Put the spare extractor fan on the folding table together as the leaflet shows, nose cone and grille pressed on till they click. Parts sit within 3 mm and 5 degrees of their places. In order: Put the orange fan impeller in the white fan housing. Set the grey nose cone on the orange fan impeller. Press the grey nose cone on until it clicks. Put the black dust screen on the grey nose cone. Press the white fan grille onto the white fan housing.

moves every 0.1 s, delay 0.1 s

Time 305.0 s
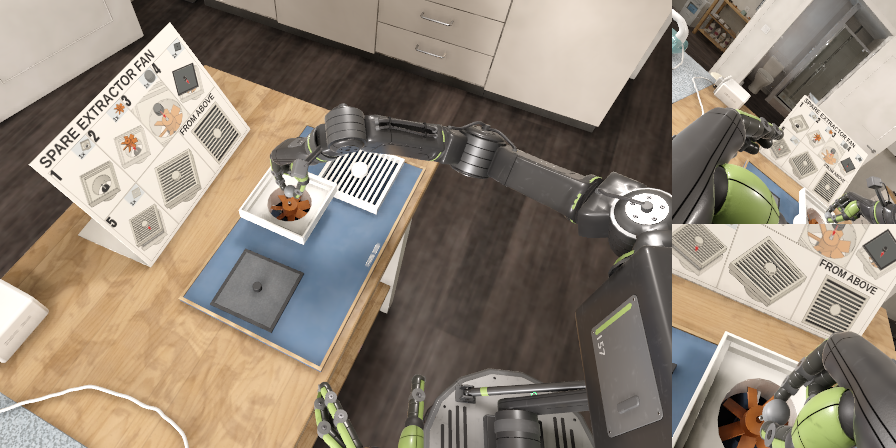C557 R479701401491599486418501557010t516528625i515561626m506545562r490542556l478542551e572684412 L515653291487511599599507512096t515512623i521394624m504394625r487393622l472396602e566713208

hold
hold
R501499500501500500500
hold
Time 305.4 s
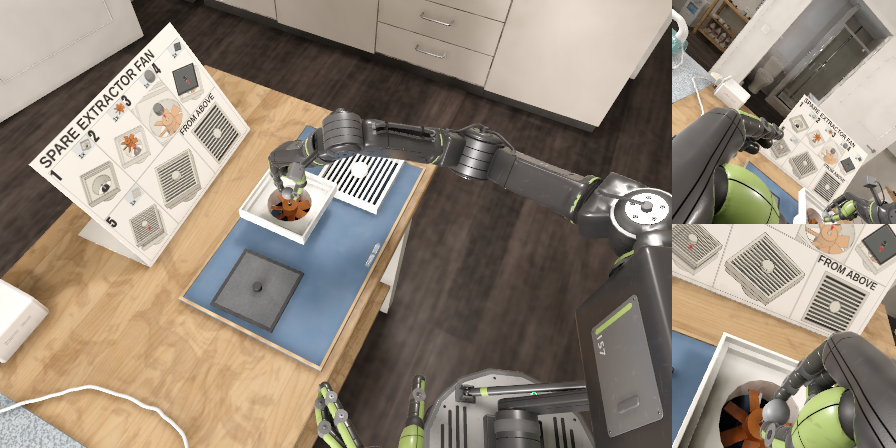C557 R478702401491599486419501559010t516528625i515561626m506545562r490542556l478542551e571685411 L515653291487511599599507512096t515512623i521394624m504394625r487393622l472396602e566713208

R501500499
R501505500499500500500e502500502
R501511501
R502513501
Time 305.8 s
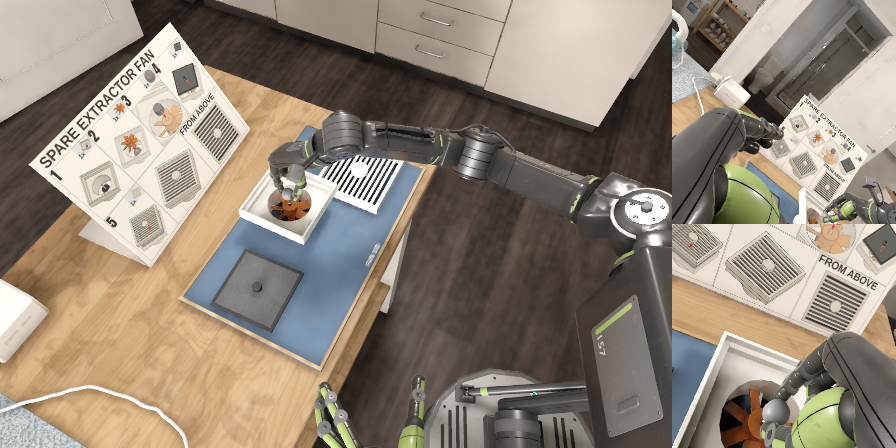C557 R478703401491599486419501559010t516528625i515561626m506545562r490542556l478542551e572685412 L515653291487511599599507512096t515512623i521394624m504394625r487393622l472396602e566713208

R501512500
R501508499
R501506499
R501504499
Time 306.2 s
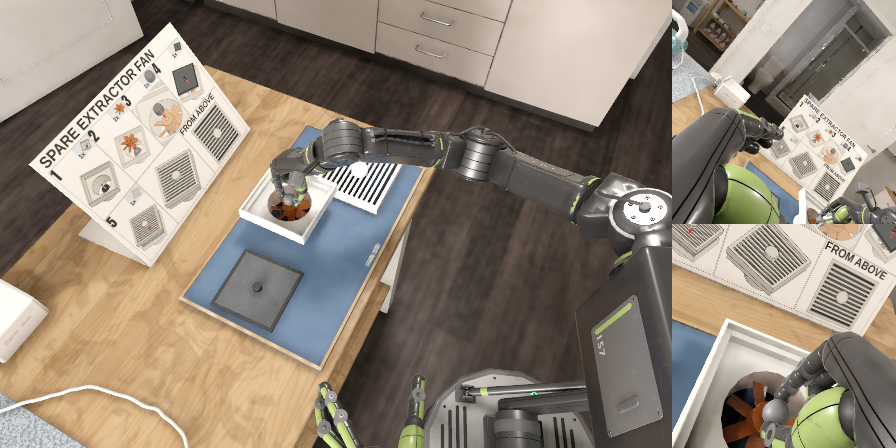C557 R478709402491599485419501559010t516528625i515561626m506545562r490542556l478542551e573687412 L515653291487511599599507512096t515512623i521394624m504394625r487393622l472396602e566713208

R501504500500501499500
R501503499
R501501499500500500500
hold
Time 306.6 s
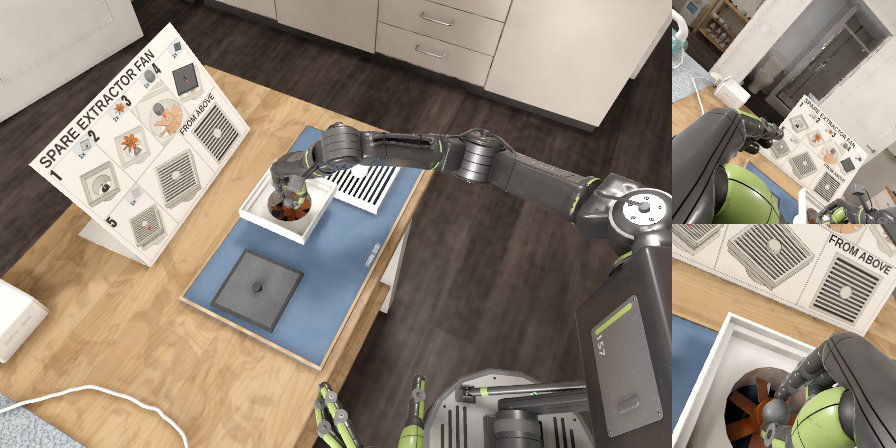C557 R478711402492599485420502560010t516528625i515561626m506545562r490542556l478542551e573688412 L515653291487511599599507512096t515512623i521394624m504394625r487393622l472396602e566713208

hold
hold
Rt500507498i501493498
R501497499t499500500i500499500
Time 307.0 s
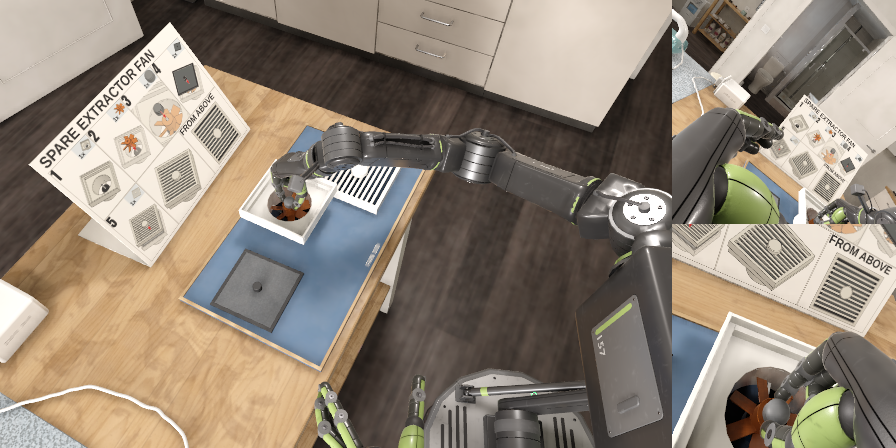C557 R478711402491599485420502559010t516528625i515561626m506545562r490542556l478542551e573688412 L515653291487511599599507512096t515512623i521394624m504394625r487393622l472396602e566713208

R502494499t500498500i500502500
R503491498t500496500i499504500
Rt500495500i499507499m500500502r500500502l500499501
R502496499t500498500i500507499m500497504r500500504l500500503
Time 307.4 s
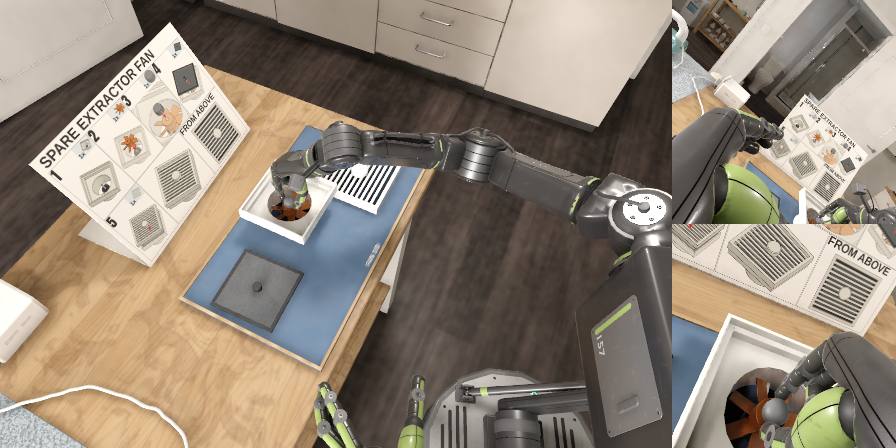C557 R479710401492599485420502559014t516526625i515564626m506545562r490542556l478542551e573687412 L515653291487511599599507512096t515512623i521394624m504394625r487393622l472396602e566713208

Rt499501500i500504500m500499505r500499503l500499503
Ri501500500m500499508r500498506l501498506
Rt500507500i500495500m500500508r500498506l501498506
Ri500494500
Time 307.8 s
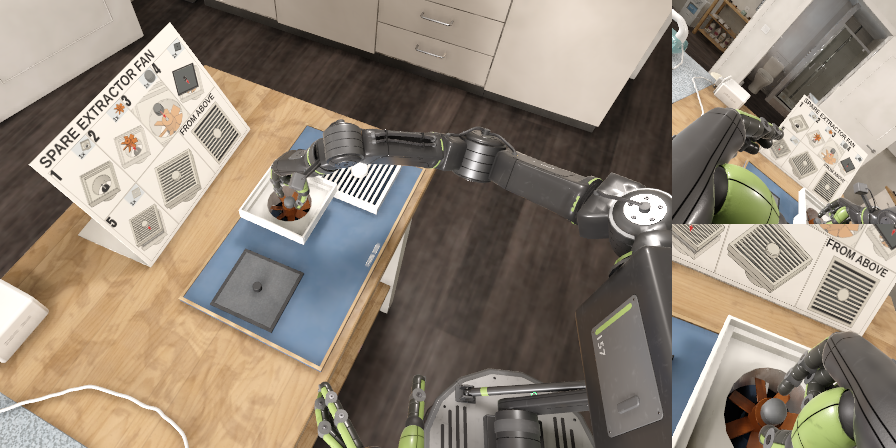C557 R479709401491599485420502559017t515524625i515570626m506543568r490541561l478540555e573687412 L515653291487511599599507512096t515512623i521394624m504394625r487393622l472396602e566713208

Rt500506500i500495500
Rt500505500i501494500
Rt500505500i501494500
Rt500505500i500499500
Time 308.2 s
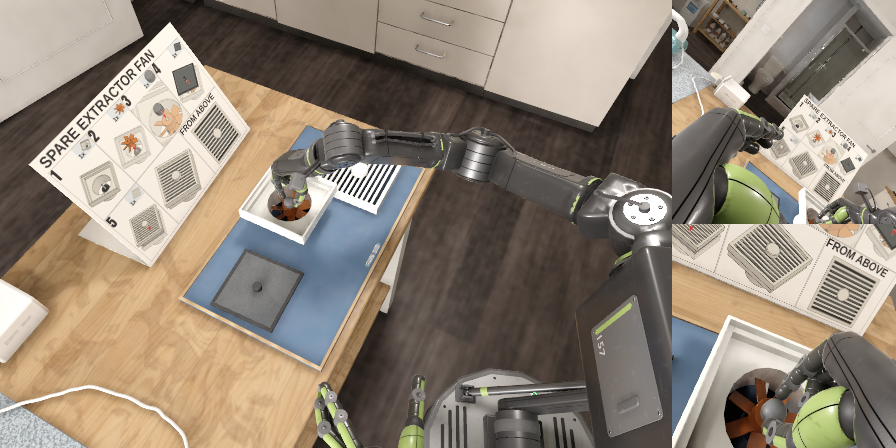C557 R479709401491599485420502559007t515531625i515564626m506543574r490540566l479539559e573687412 L515653291487511599599507512096t515512623i521394624m504394625r487393622l472396602e566713208

Rt501508497i501491497
Rm500500498r500501498l500500498
Rt500508497i501489497m500500497
R501505499r500501498l500500498
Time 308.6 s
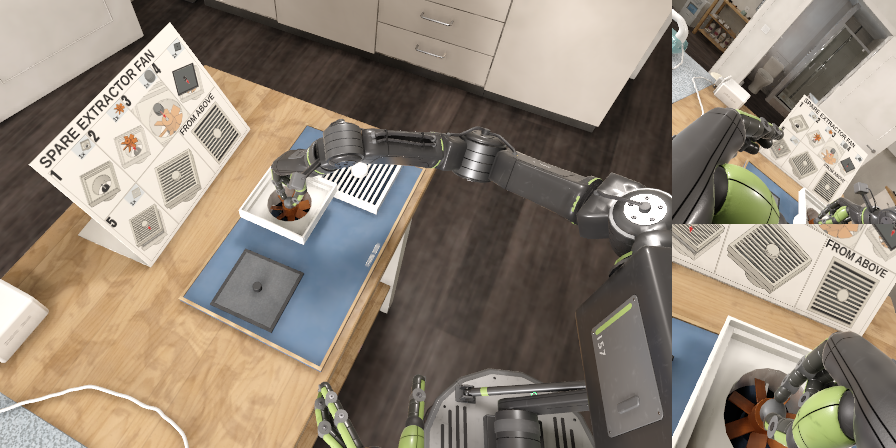C557 R479709401491599485420502559000t516536623i516559625m506543574r490540565l479539559e573687412 L515653291487511599599507512096t515512623i521394624m504394625r487393622l472396602e566713208

R501510499t499504500m500500498r500500498l501500498
R501513499
R501516499r500500499
Rt500504499m500500499
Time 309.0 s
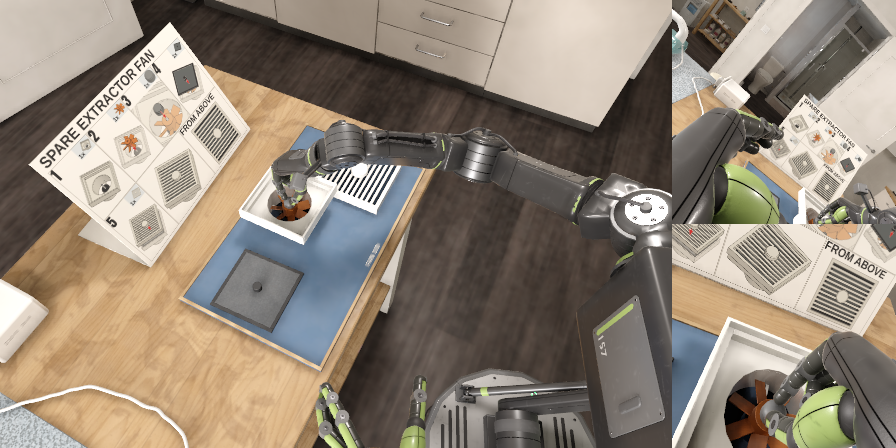C557 R479709401490598486420500560000t516537624i516559625m506543571r490540562l479539556e573688412 L515653291487511599599507512096t515512623i521394624m504394625r487393622l472396602e566713208

R501516499
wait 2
R501509499t500502499i500497499
R501503500t500500501i500499500
R501504500t500497500i500502500
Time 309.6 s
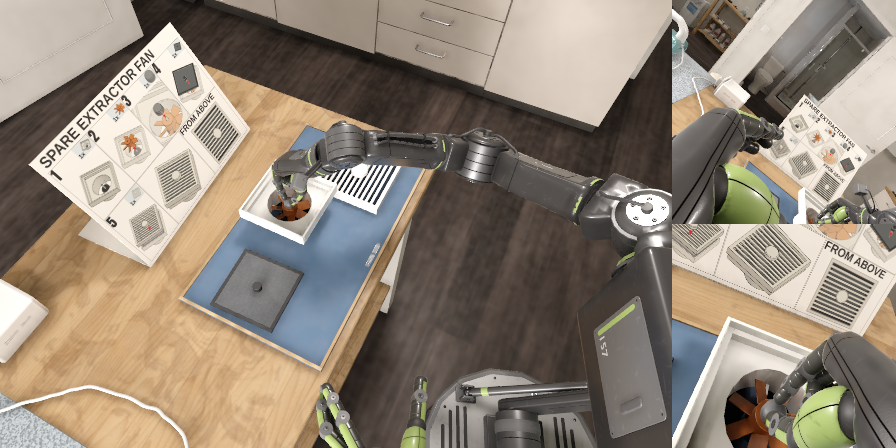C557 R479709401490598486420501560000t516538623i516559625m507543570r490541562l479539556e573688412 L515653291487511599599507512096t515512623i521394624m504394625r487393622l472396602e566713208

R502507499t500495500i500505500
Rt500490500i499510500m500500501r500500501l500500501
Rt500487501i499511501m500500502r500500502l500500502
R501505500t499488501i499511501
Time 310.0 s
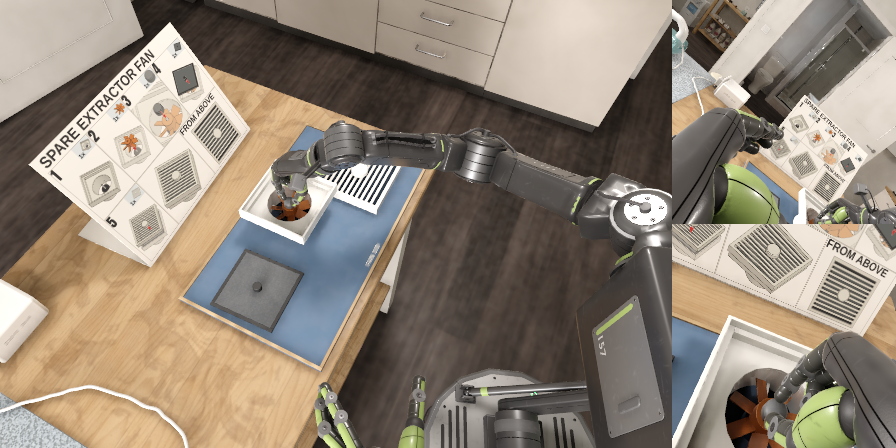C557 R479709401491598485420501559005t516533623i516562624m507543570r490541562l479539556e573688412 L515653291487511599599507512096t515512623i521394624m504394625r487393622l472396602e566713208

Rt500496500i500504500m500500502r500500502l500500502
Rt500506500i500496500m500500503r500500502l500500502
Rt500507500i500496500
R501499500i500496500
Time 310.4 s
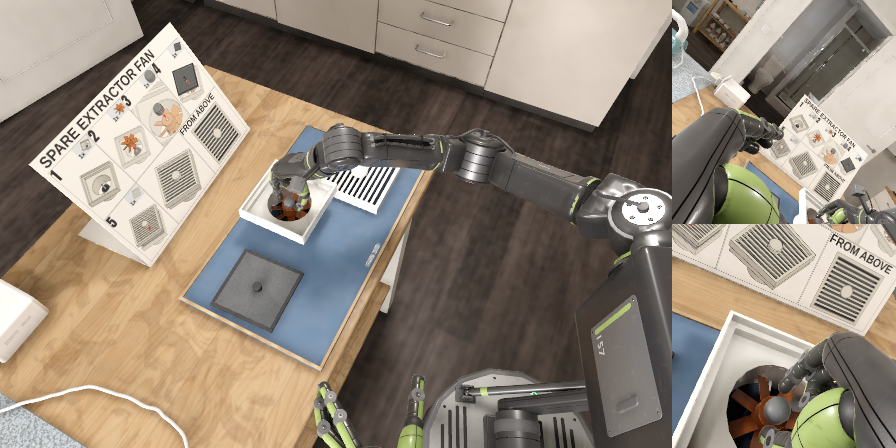C557 R479711401492599485420502559017t515525624i515571625m507543573r490540565l479539559e573688412 L515653291487511599599507512096t515512623i521394624m504394625r487393622l472396602e566713208

Rt500504500i500495500
hold
R501499499t500498500i500495500
Rt500503499i500497499
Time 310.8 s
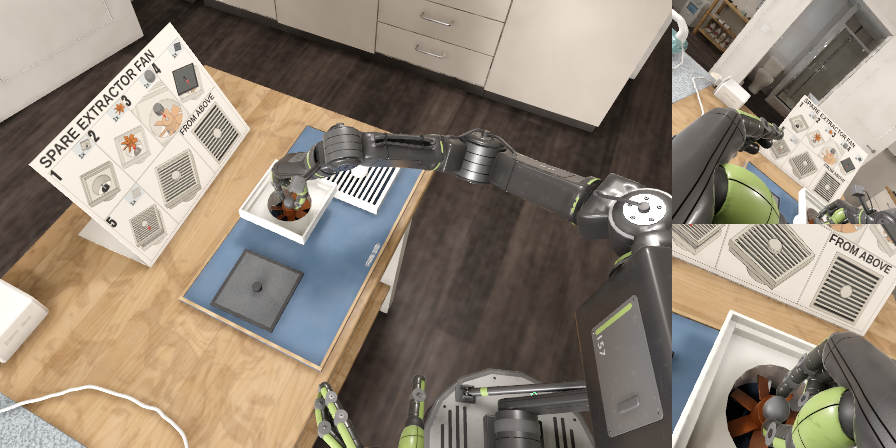C557 R479711401491599485420502559010t515530624i515566626m507543574r490540566l479539560e573688412 L515653291487511599599507512096t515512623i521394624m504394625r487393622l472396602e566713208

R501498499t500508498i501492498m500500498r500500498l500500498
R501497499t501514496i502487495m500500497r500500497l501500497
Ri502486495m500500497
Rt501514496i502485495m500500497r500500497l501501497
Ri502486496m500500497r500500497
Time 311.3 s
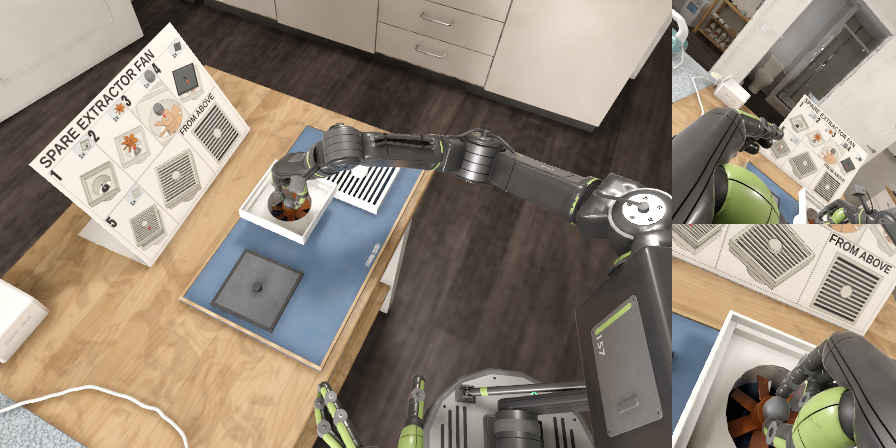C557 R479711401492599485420502559008t515531624i515564625m507543572r490540563l479539557e573688412 L515653291487511599599507512096t515512623i521394624m504394625r487393622l472396602e566713208

Rm500500497l500500498
Rt501510497i502489497l500500499
Rt500503499i500496499m500500501r500500501
R501499500t500499500i500501500m500500502l500500501
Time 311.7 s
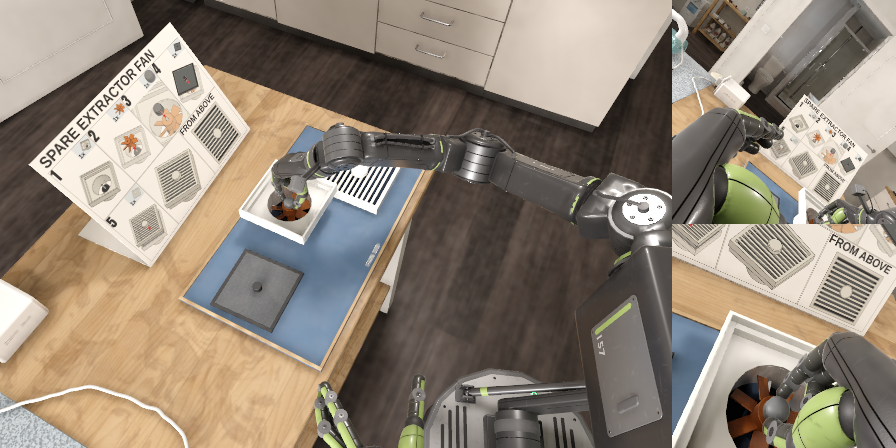C557 R479711401492599485420502559009t515530624i515565625m507544569r490540561l479540555e573688412 L515653291487511599599507512096t515512623i521394624m504394625r487393622l472396602e566713208

R501498500t500497500i500503500
R501496500t500495500i500505500
R501491499t500489500i500510500m500500502r500500502l500500502
R501487499499501501500t500491500i500507500
R501481496497504504500m499500502r500500502
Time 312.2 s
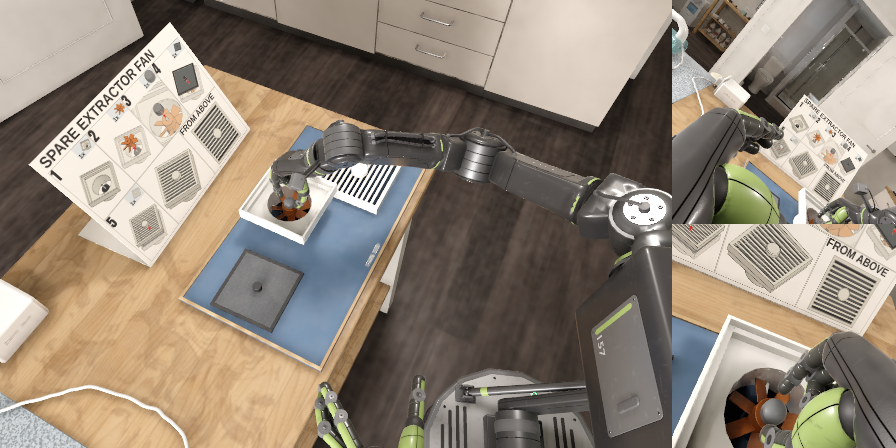C557 R479709401491599485420502560021t515522624i515573625m507543571r490540563l478540557e573688412 L515653291487511599599507512096t515512623i521394624m504394625r487393622l472396602e566713208

R500478491495508506500m499500502r500500502l500500502
R495480478494510508500r500500502
R491484464494510508500m500500502r500500502e487502486
R489492456494510508500e484504482
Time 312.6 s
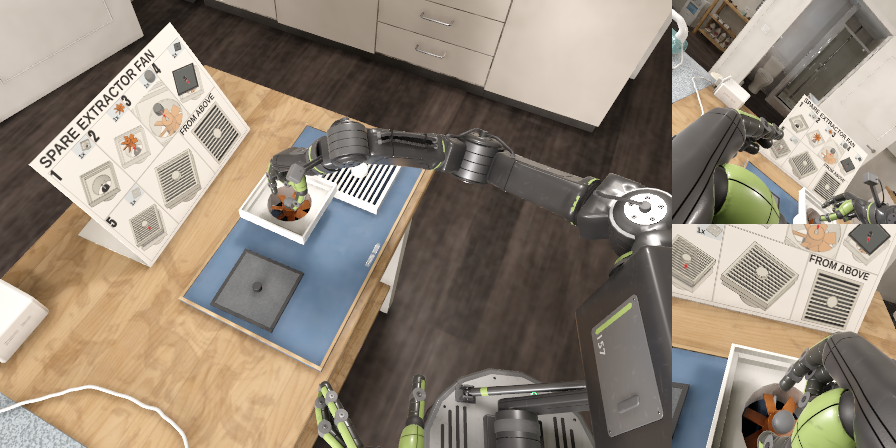C557 R477700394479596479428499569025t515519624i515575625m506543573r490540565l478540559e571687411 L515653291487511599599507512096t515512623i521394624m504394625r487393622l472396602e566713208

R488499454494511508500l501499501
R488503454494511508500
R489504454494510509500
R489509456494510509500
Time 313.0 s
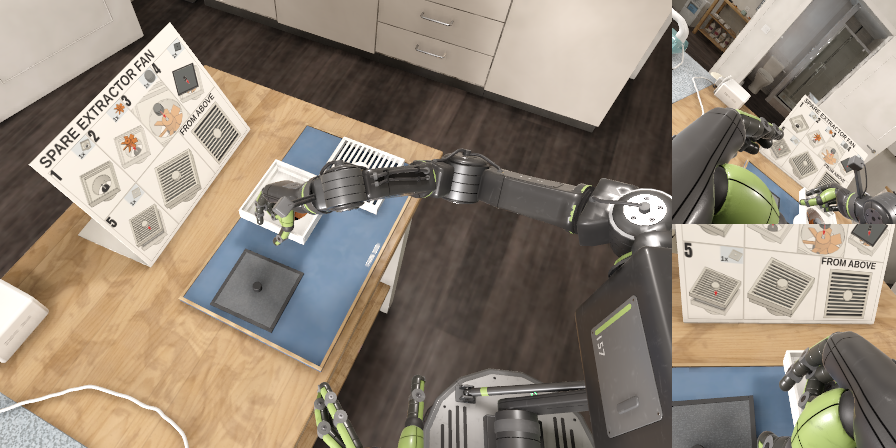C557 R471700374464590475440498580025t515519624i515575625m506543574r490540566l479539560e565690401 L515653291487511599599507512096t515512623i521394624m504394625r487393622l472396602e566713208

R490514460494510508500
R494520471494510508500e497516480
R498523484494510509500e504518488
R501522493495508507500e507517494
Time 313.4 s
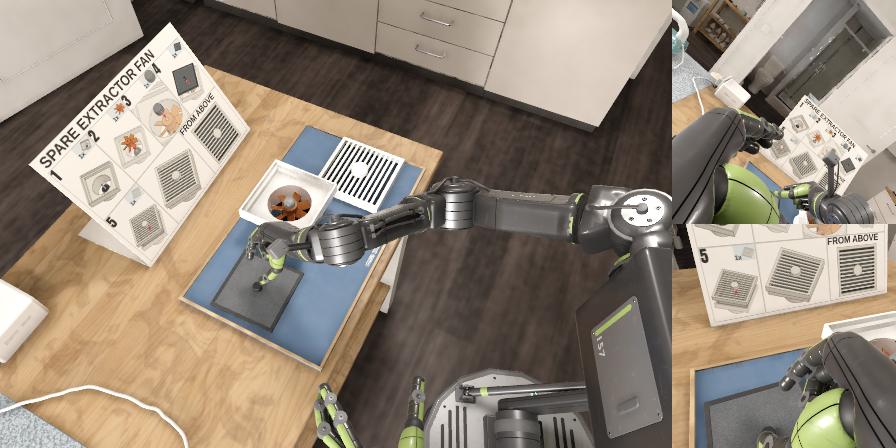C557 R467707359450582474453499588025t515519624i515575625m506543574r490540566l479539560e561697390 L515653291487511599599507512096t515512623i521394624m504394625r487393622l472396602e566713208

R502517498496505505500
R501509501498503502500
R501501501499501501500
R501498500
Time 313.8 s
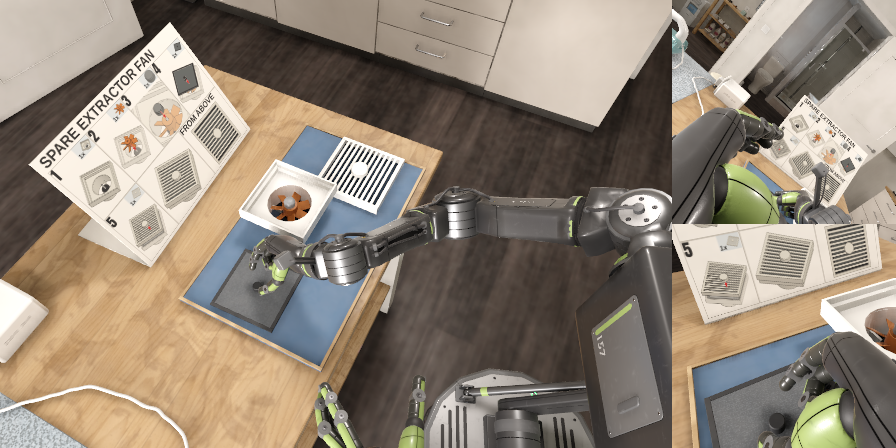C557 R466713358443578474460501592025t515519624i515575625m506543574r490540566l479539560e563703388 L515653291487511599599507512096t515512623i521394624m504394625r487393622l472396602e566713208

hold
hold
hold
R501499501
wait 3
R501507501t500505500i500495500
R500514501
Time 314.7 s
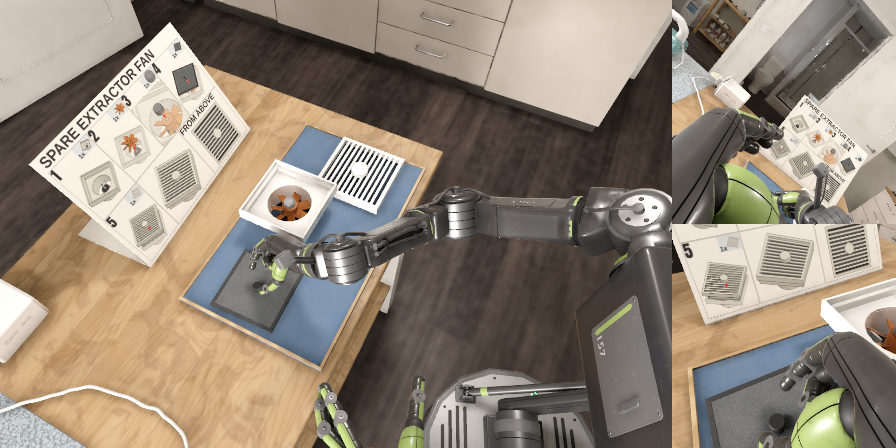C557 R466713358443578474460501592025t515519624i515575625m506543574r490540566l479539560e563703388 L515653291487511599599507512096t515512623i521394624m504394625r487393622l472396602e566713208

R499516501
R499514499t500503500i500495500
R500512499t500503500
R500507500t500503500i500495500
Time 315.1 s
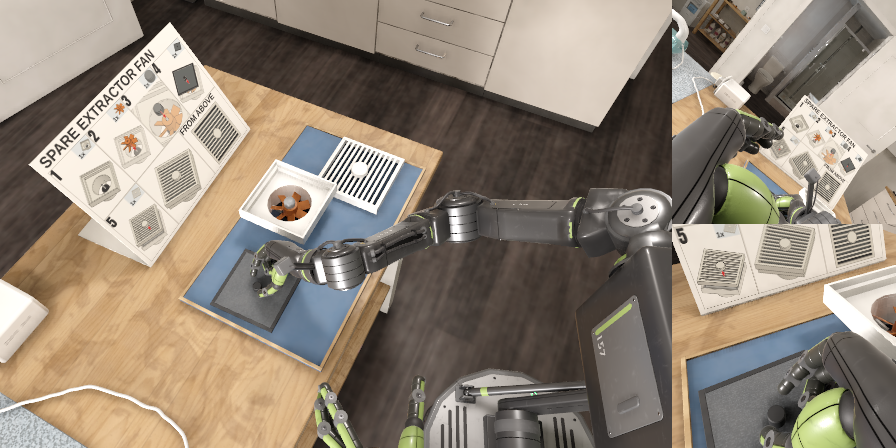C557 R466720358443578474460502592018t515524624i515570625m506543574r490540566l479539560e565706388 L515653291487511599599507512096t515512623i521394624m504394625r487393622l472396602e566713208

R500502500t500503500i500495500
R501500500t500504500i500495500
Ri500495500
Rt500504500i500495500
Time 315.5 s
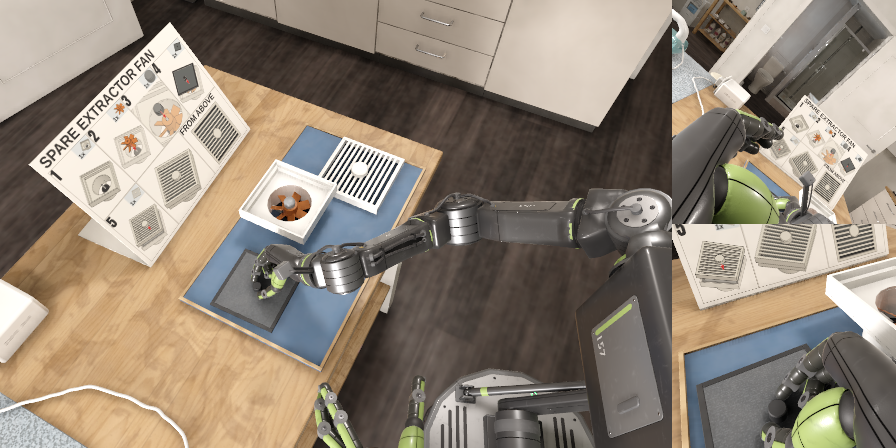C557 R465722358443578474460501592011t515527624i515564625m506543574r490540566l479539560e565706387 L515653291487511599599507512096t515512623i521394624m504394625r487393622l472396602e566713208

Rt500504500i500495500
Rt500504500i501494500
Rt500502500i501496499
Rt501507498i502491497m500500498r500500498l500501498
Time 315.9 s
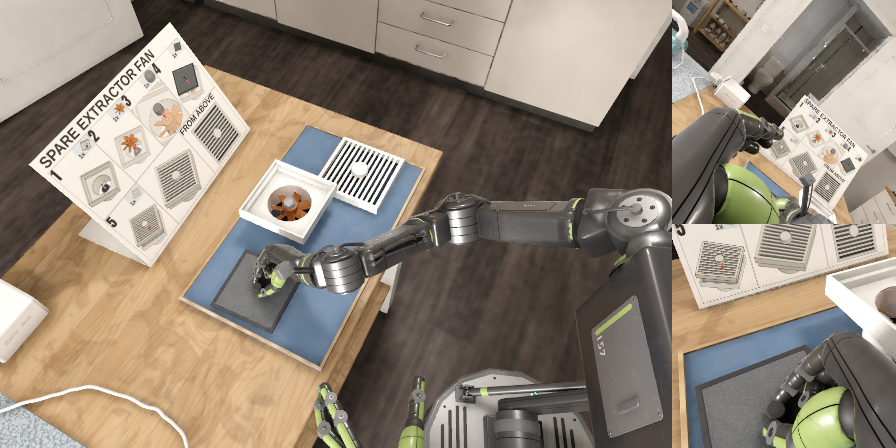C557 R465722358443578474460501592006t515530625i515560626m506543574r490540566l479539560e565706387 L515653291487511599599507512096t515512623i521394624m504394625r487393622l472396602e566713208

R501498500499500500500t501513496i502487495m500500497r500500497l500500497
R501491500t501514495i502487494m500500497l501500497
R501482500t501516496i502485495m500500497r500500497l501500497
R501473501m500500497r500500497
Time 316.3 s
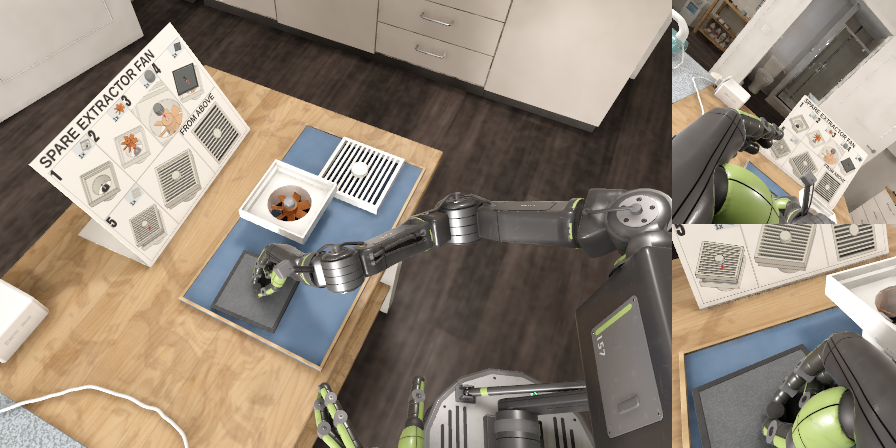C557 R465721358443577473460502592005t515531624i516558625m506544572r490540564l479539557e565706387 L515653291487511599599507512096t515512623i521394624m504394625r487393622l472396602e566713208

R501466503500501500500t502515496m500500497r500500497l500500498e491484502
R504459510m500500497r500500497l500500498e492480508
R507456520
R513467534500501500500m500500497r500501497l500501498
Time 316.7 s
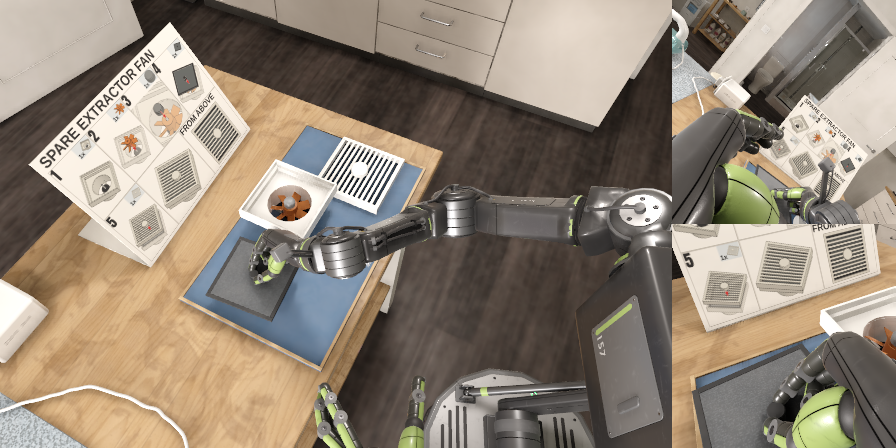C557 R466707360443578474461502592005t515531625i516558626m506544568r490540560l479539554e562700389 L515653291487511599599507512096t515512623i521394624m504394625r487393622l472396602e566713208

R517481546
R519493552m500500497l500501498
R519498553m500500497r499501499e526498534
R518501550500501500500e527498531
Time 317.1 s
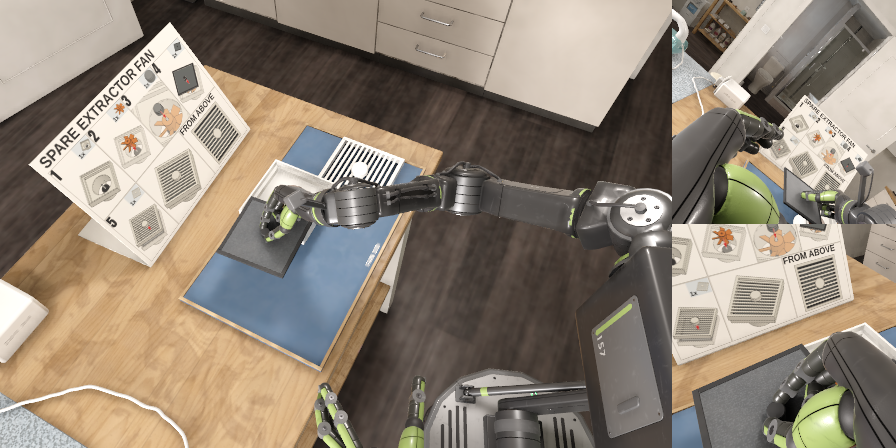C557 R472698378442578474461502592005t515531625i516558626m506544565r491541557l479540552e568697401 L515653291487511599599507512096t515512623i521394624m504394625r487393622l472396602e566713208

R517501545e526498526
R513503536m500501499r500501499l500501499
R510503526
R507506516501501500500
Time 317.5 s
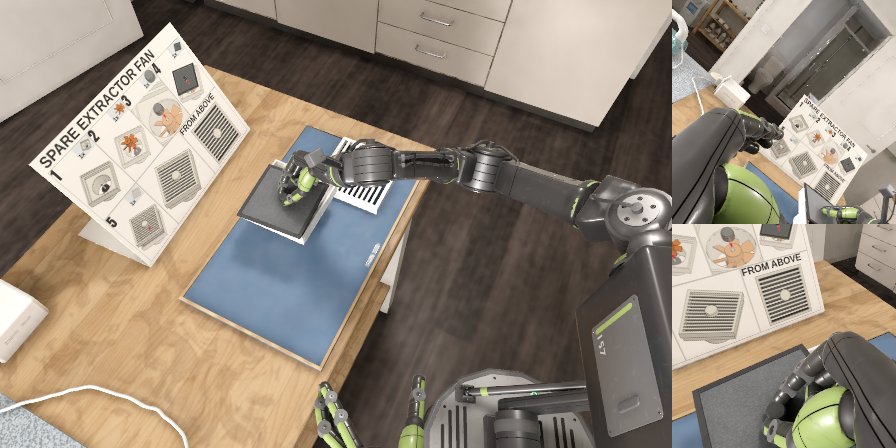C557 R479699398442578475462502593005t515531625i516558626m506544563r490542557l478541551e579697413 L515653291487511599599507512096t515512623i521394624m504394625r487393622l472396602e566713208

R504508508
hold
R501501500
hold
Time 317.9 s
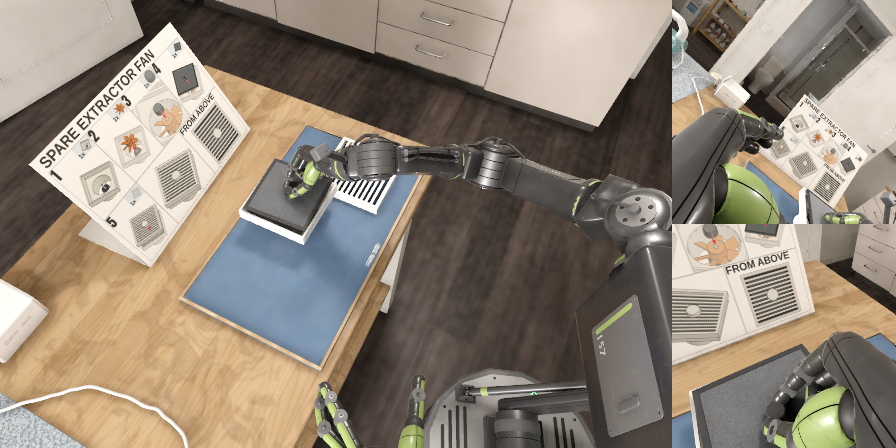C557 R480702403442578476463501593005t515531625i516558626m506545563r490542556l478542551e583697415 L515653291487511599599507512096t515512623i521394624m504394625r487393622l472396602e566713208

hold
hold
hold
R501498499
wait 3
R501498498499502500500t503515495r500501500
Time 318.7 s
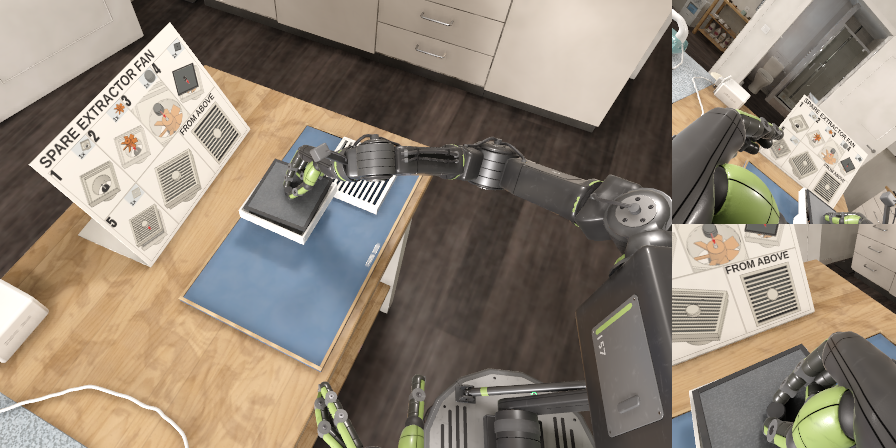C557 R480702403442578476463501593005t515531625i516558626m506545563r490542556l478542551e583698415 L515653291487511599599507512096t515512623i521394624m504394625r487393622l472396602e566713208

R500498497499503501500
R500499497499503501500
hold
R501501499500501500500
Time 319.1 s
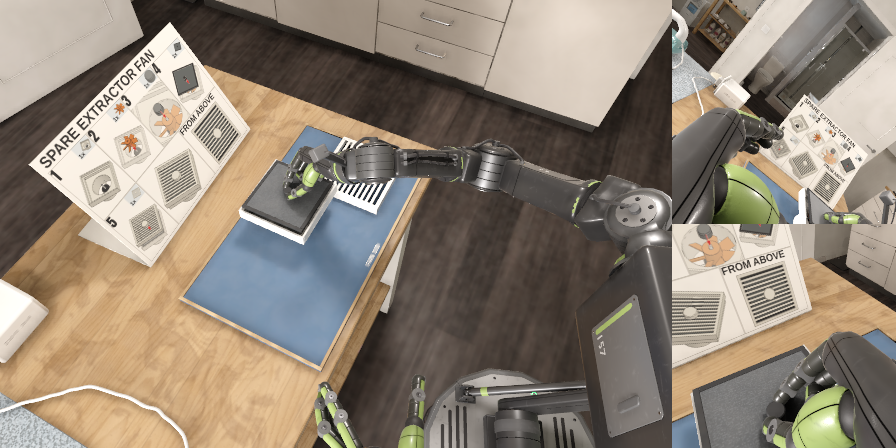C557 R480702402441577477467502594005t516532624i516559626m506545563r490543556l478542551e582698414 L515653291487511599599507512096t515512623i521394624m504394625r487393622l472396602e566713208

R501502499
R501503499
R501503499
R501504499
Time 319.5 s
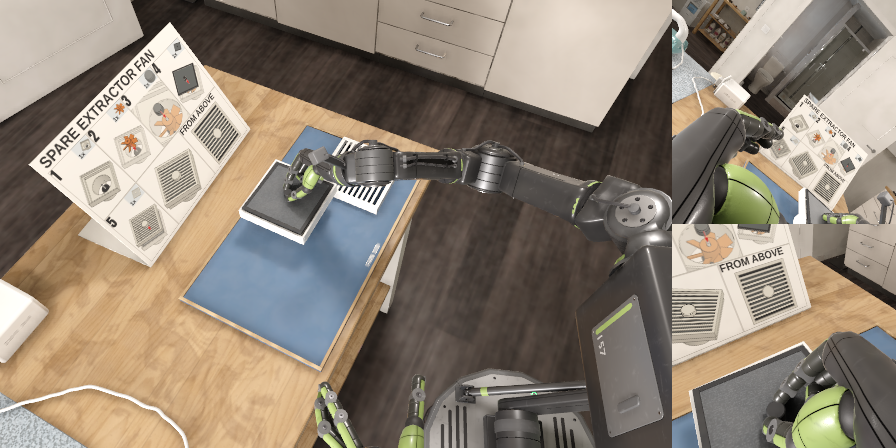C557 R480703402441577477467502594005t516532624i516559626m506545563r490543556l478542551e582699413 L515653291487511599599507512096t515512623i521394624m504394625r487393622l472396602e566713208

R501504500
R501503500
R501503500
hold
